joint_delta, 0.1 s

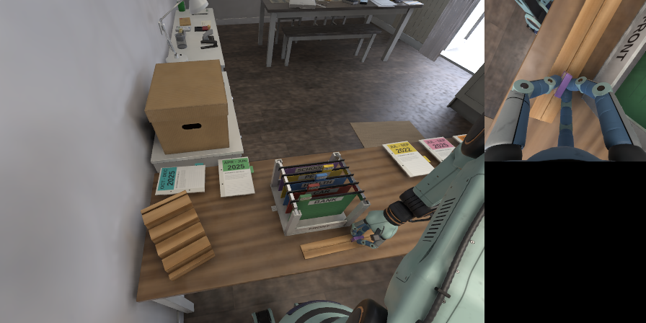R joints 51 48 113 30 35 -82, 250 -267 776, -1 34 -94, 100 5 0, 5, tips 0 -15 146, 6 6 143, -7 6 143. Torso joints 291. Base. Camera 47 198 1538, 63 -10 -77, -16 -99 0

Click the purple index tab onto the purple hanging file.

R500500500500500500513t500527483i476483478m523484479 B500500500
